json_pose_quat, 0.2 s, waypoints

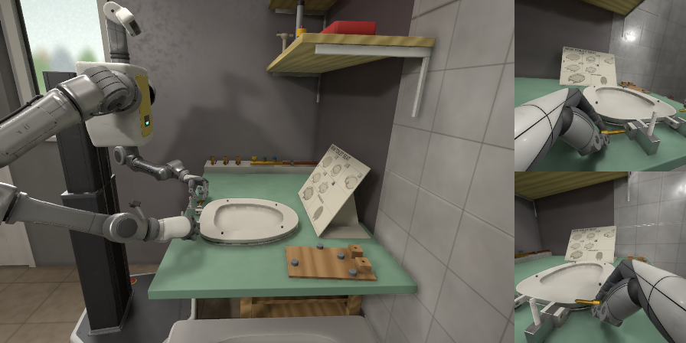R 286 -328 831, 33 62 -71, 94 -16 30, 2, tips 17 38 134, 17 64 135, 7 49 67, -11 47 60. L 314 -3 809, 10 -73 -68, -96 12 -27, 1, tips 16 -37 134, 17 -61 135, 7 -49 68, -11 -47 60. Base. Camera 329 -1107 1281, 20 93 -30, 98 -21 2
{"right": {"position": [0.286, -0.328, 0.831], "rotation": [0.121, -0.672, -0.636, -0.359], "gripper": 0.002, "thumb": [0.017, 0.038, 0.134], "index": [0.017, 0.064, 0.135], "middle": [0.007, 0.049, 0.067], "ring": [-0.011, 0.047, 0.060]}, "left": {"position": [0.314, -0.003, 0.809], "rotation": [0.204, 0.566, -0.720, 0.345], "gripper": 0.001, "thumb": [0.016, -0.037, 0.134], "index": [0.017, -0.061, 0.135], "middle": [0.007, -0.049, 0.068], "ring": [-0.011, -0.047, 0.060]}, "base": [0.000, 0.000, 0.000]}

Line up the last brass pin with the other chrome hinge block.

{"right": {"position": [0.263, -0.315, 0.807], "rotation": [0.145, -0.676, -0.622, -0.369], "gripper": 0.000, "thumb": [0.017, 0.056, 0.128], "index": [0.020, 0.046, 0.128], "middle": [0.007, 0.049, 0.068], "ring": [-0.011, 0.046, 0.060]}, "left": {"position": [0.315, -0.003, 0.809], "rotation": [0.206, 0.565, -0.724, 0.340], "gripper": 0.000, "thumb": [0.018, -0.057, 0.127], "index": [0.020, -0.042, 0.128], "ring": [-0.011, -0.046, 0.060]}, "base": [0.000, 0.000, 0.001]}
